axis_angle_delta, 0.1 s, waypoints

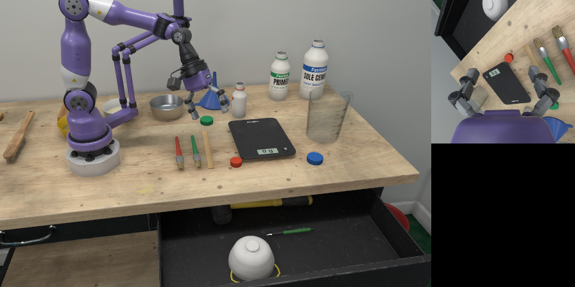R 293 170 1070, 44 -4 -90, -89 -16 -42, 82. Camera 767 -465 1513, -49 67 -55, 81 59 0

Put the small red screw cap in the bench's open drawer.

position: 1.8 1.0 -2.5; rotation: 0.54 0.01 -0.84 34.8; gripper: 8.2
